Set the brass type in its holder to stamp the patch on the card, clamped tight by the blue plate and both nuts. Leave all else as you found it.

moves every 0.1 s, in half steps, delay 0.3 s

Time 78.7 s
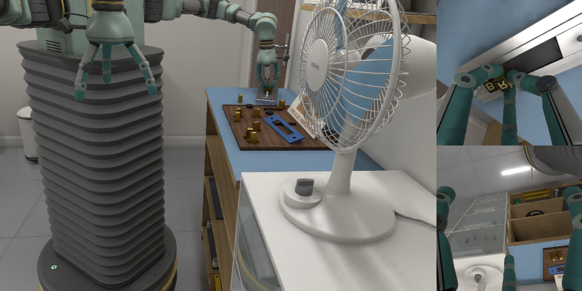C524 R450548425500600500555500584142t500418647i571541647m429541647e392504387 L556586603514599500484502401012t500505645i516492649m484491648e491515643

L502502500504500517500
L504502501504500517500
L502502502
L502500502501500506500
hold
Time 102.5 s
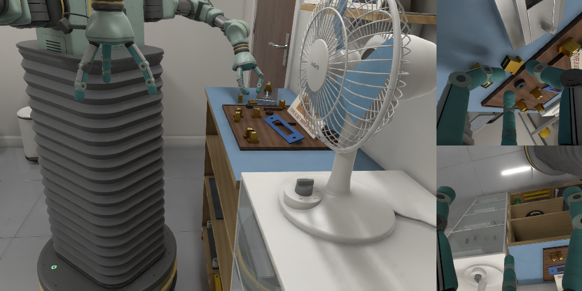C524 R449548425500600500555500584142t500418647i571541647m429541647e392504387 L535586573523587455597475501037t500534647i510494641m471483647e477518652

Li488507487
Li489506487
Li490506486
Li492504487
Li495503489
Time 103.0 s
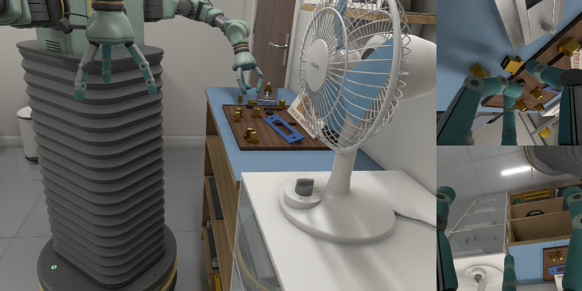C524 R449548425500600500555500584142t500418647i571541647m429541647e392504387 L535586573523587455597475501037t500533647i490506624m471483647e477518652

Li500500493
Lt500496497i500501493
Lt500497498i500500493
Lt500498498i500500493
Lt500498498i500500493
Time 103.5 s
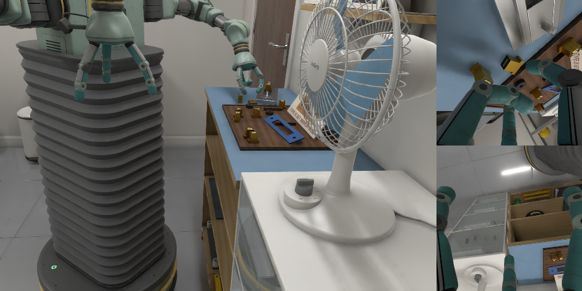C524 R449548425500600500555500584142t500418647i571541647m429541647e392504387 L535586573523587455597475501044t500534647i481511608m471483647e477518652

Lt500498498i500500494
Lt500497498i500500496
Lt500497498
Lt500497497
Lt500497497
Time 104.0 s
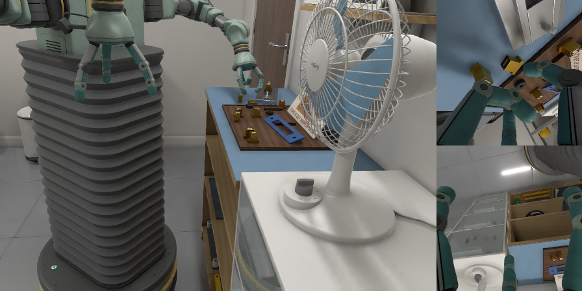C524 R449548425500600500555500584142t500418647i571541647m429541647e392504387 L535586573523587455597475501040t500529643i482511597m471483647e477518652

hold
hold
Lt500495500m505503500
Lt500495500
hold
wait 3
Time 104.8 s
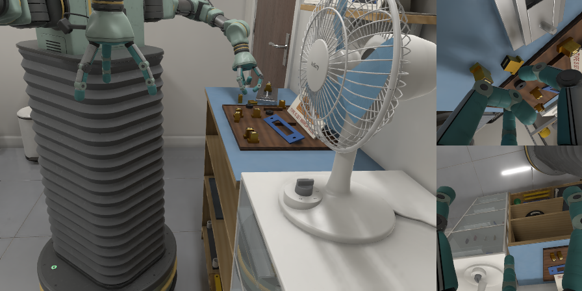C524 R449548425500600500555500584142t500418647i571541647m429541647e392504387 L535586573523587455597475501032t500521639i482511596m474485647e477518652

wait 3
L498472500497492504500t500544507i531482544m497499500
L498452500495480509500t500540507i545474551
L498448500488454525500t500532504
L496464499480426539500t500511500m499499500
L498482500474406551500t500506500
L498492500472398554500t500502499e503512496
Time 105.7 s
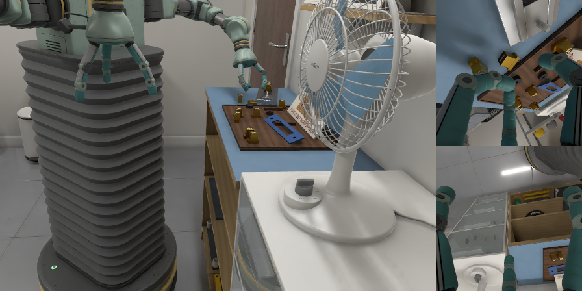C524 R450548425500600500555500584142t500418647i571541647m429541647e392504387 L535582573523587455597478508049t500556647i510495639m474485647e476518652

L500496502474396555500t500492499
L500498502474396555500t500484500
L500498502473396557500t500485500
L498498500473396557500t500488500
L498498500474398555500t500488500e505510497
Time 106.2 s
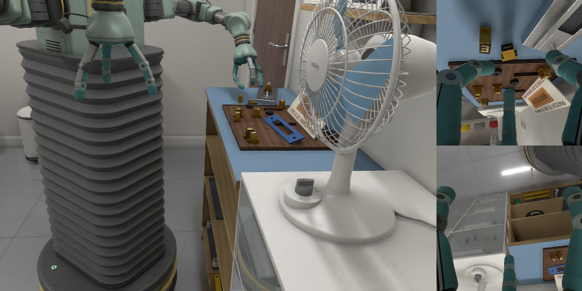C524 R450548425500600500555500584142t500418647i571541647m429541647e392503387 L535579573522587455570518569064t500558647i527485646m473484647e475519652

L498500500476402553500t500488500
L498514500479416545500
L498530500483434536500t500494498i491505497m509505497
L498540500489460521500t500497500i500499500m499500500
L498536502495480509500t500494499i494504498m507504498
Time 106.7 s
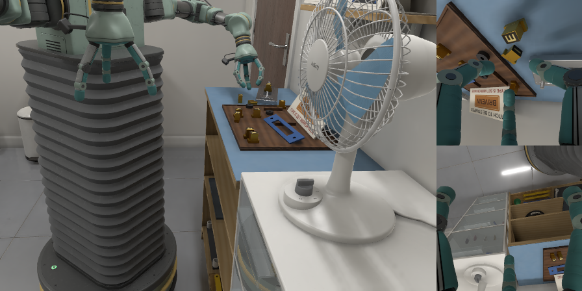C524 R449548425500600500555500584142t500418647i571541647m429541647e392504387 L535579573521587455500546589051t500538647i527485646m473484647e475521652

L498522502t500498501i505497501m496498501
Li504498501
hold
hold
Lt500490500i498501500m501501500
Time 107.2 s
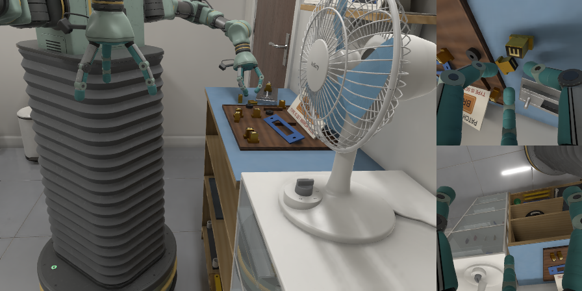C524 R450548425500600500555500584142t500418647i571541647m429541647e392504387 L535587574521586454465550579041t500530646i524486645m477487646e476521652

Lt500485499
Lt500476491
Lt500472482
Lt500474480
Lt500479483
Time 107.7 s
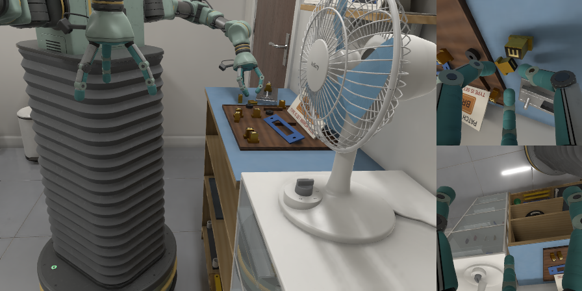C524 R449548425500600500555500584142t500418647i571541647m429541647e392504387 L535587574521586454465550579036t500519646i525486646m475486646e476521652

Lt500484486
Lt500486487
Lt500487482
Lt500491487
Lt500496492
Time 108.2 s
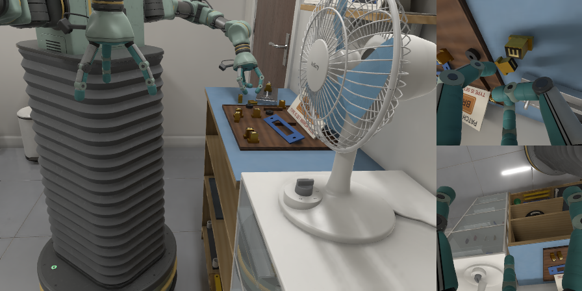C524 R449548425500600500555500584142t500418647i571541647m429541647e392504387 L535587574521586454465550579034t500482620i525486646m475486646e476521652

Lt500500495
hold
L498500498t500500496
L501512494500498500500t500500496
L503526490500496500500
L504536486t500500499
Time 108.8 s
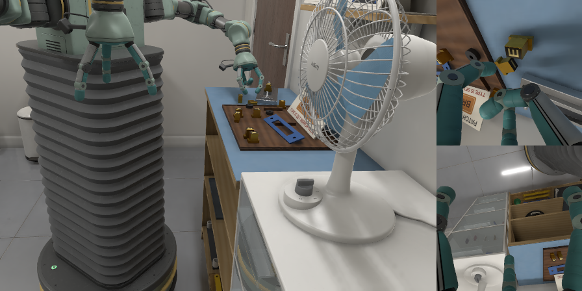C524 R449548425500600500555500584142t500418647i571541647m429541647e392504387 L535587574521586454465550579040t500473603i525486646m475486646e476521652

L502538486
L502534488
L501526492t500500501
hold
L498504498t500499502
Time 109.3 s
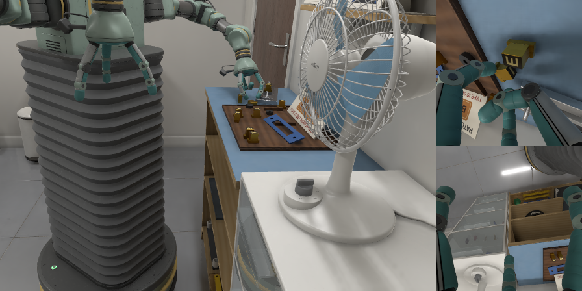C524 R450548425500600500555500584142t500418647i571541647m429541647e392504387 L536592572521586454464550579040t500473599i525486646m475486646e480521650

Lt500499502
Lt500499502
hold
Li491505501m509505501
hold
Li491505500m509505500
Li490507498m510506498
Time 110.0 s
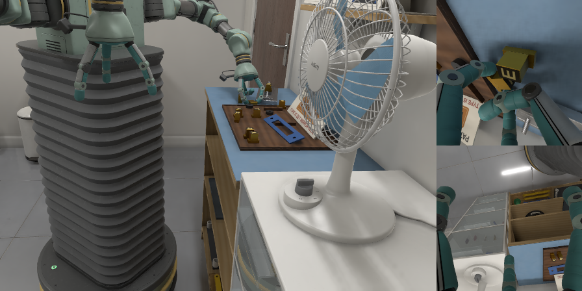C524 R449548425500600500555500584142t500418647i571541647m429541647e392504387 L536596571521586454464550578041t500471602i525486646m475486646e482520649

Li489508497m512506497
Li487509495m513507496
L498502502502498502500i484509493m516507494
Li483508492m517506492
L495504503m518504492
